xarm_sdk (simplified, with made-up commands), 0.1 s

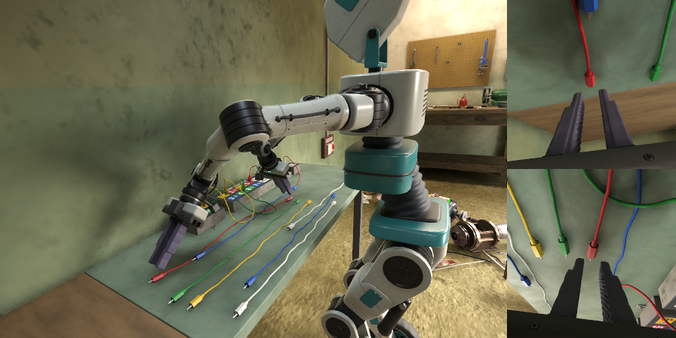R 398 -18 49, -9 -57 -82, 99 -15 0, 22. L 460 584 49, 7 70 -71, -99 10 0, 22. Base. Camera -111 942 450, 55 -79 -27, -83 -56 -7
right.set_servo_cartesian([398.4, -17.6, 49.1, 179.8, 35.3, 81.1])
right.set_gripper_position(149)
left.set_servo_cartesian([460.0, 584.0, 48.5, 179.9, 44.7, -96.1])
left.set_gripper_position(149)
base.move(0.0, 0.0, 0.0)

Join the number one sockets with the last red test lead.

right.set_servo_cartesian([397.9, -17.7, 34.6, 179.7, 35.0, 79.3])
left.set_servo_cartesian([459.3, 584.5, 34.6, 180.0, 44.8, -99.7])
